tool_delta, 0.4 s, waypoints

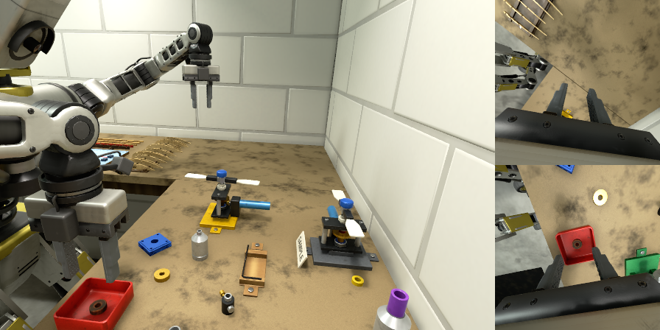R -217 283 332, 1 100 0, 99 -1 -11, 52. L -146 119 932, 0 100 0, 94 0 35, 36. Base. Camera 1210, 1 33 94, 100 -3 0

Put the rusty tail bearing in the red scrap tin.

R500500431501500500507
